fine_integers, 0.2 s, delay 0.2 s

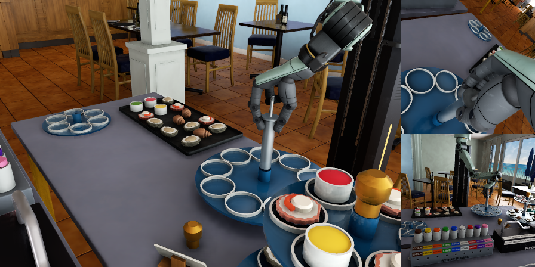R 534 384 203, 1 0 -100, 59 -80 1, 19, tips 20 35 148, 32 71 150, 11 75 151, -13 52 67. Base. Camera 902 1035 517, -27 -86 -43, -96 29 1
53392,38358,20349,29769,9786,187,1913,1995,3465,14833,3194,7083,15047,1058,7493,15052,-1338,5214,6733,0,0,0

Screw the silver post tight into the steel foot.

52983,38250,20333,28236,13686,92,2204,1990,3229,14848,3153,7178,15031,1158,7493,15052,-1337,5223,6736,10,0,2
